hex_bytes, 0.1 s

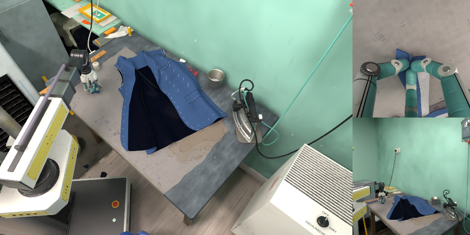R -476 1025 898, 1 100 0, -99 1 15, 5, tips 0 -13 144, 7 4 142, -9 5 142. Camera 1840, 1 83 56, 100 -1 0

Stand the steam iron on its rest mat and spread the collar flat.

7FD8017C5800800800FEE800800800800800800800800800
